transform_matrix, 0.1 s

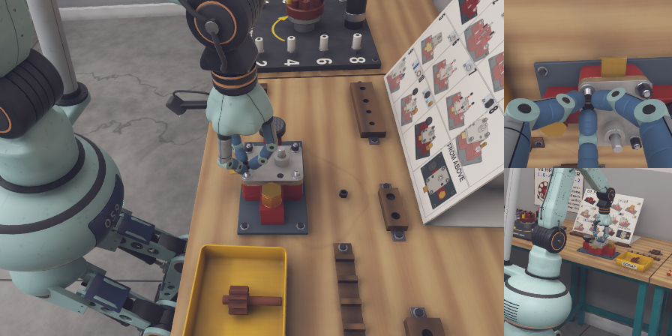R 353 -31 915, 1 1 -100, 42 91 1, 8, tips 0 -12 146, 11 6 146, -10 6 146. Base. Camera 467 -460 1359, -16 67 -72, 98 17 -7
matrix: -0.907 0.421 0.008 0.353 0.421 0.907 0.009 -0.031 -0.004 0.012 -1.000 0.915; gripper: 0.008; thumb: 0.000 -0.012 0.146; index: 0.011 0.006 0.146; middle: -0.010 0.006 0.146
base: 0.000 0.000 0.000

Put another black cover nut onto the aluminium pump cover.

matrix: -0.907 0.421 0.008 0.353 0.421 0.907 0.009 -0.031 -0.003 0.012 -1.000 0.914; gripper: 0.000; thumb: 0.000 -0.005 0.142; index: 0.001 0.001 0.140; middle: 0.000 0.000 0.140
